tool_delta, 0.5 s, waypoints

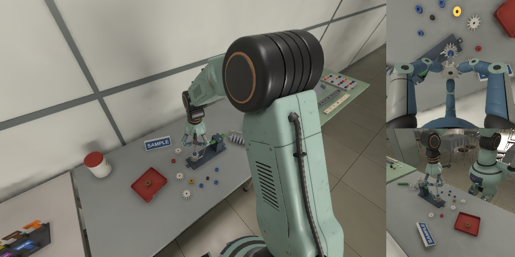R 8 585 461, 1 100 0, -88 1 48, 34, tips 0 -26 132, 22 12 132, -22 12 132. Base. Camera 755, 0 73 69, 100 0 0

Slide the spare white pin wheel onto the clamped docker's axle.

R500501539500500500486t500504498i494497497m507496497 B499500500
